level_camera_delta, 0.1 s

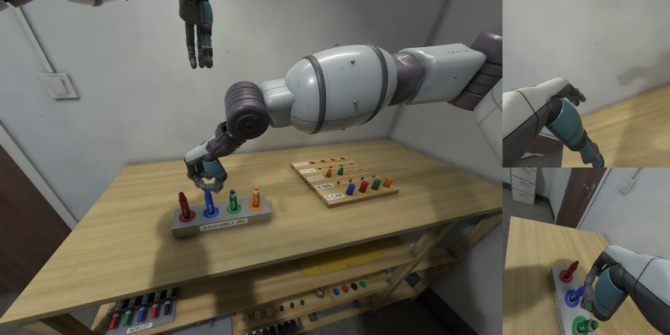R -121 295 371, 0 100 -1, -86 0 50, 0, tips 24 48 132, 28 64 133, 9 53 83. L -136 -14 555, 0 100 0, 41 0 -91, 119, tips 22 14 152, 30 -130 154, 6 -130 154. Base. Camera 1262, 0 51 86, 100 0 0

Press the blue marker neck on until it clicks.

R509478505500500500517t501483500i497525502m500501508 L500501501 B500500500
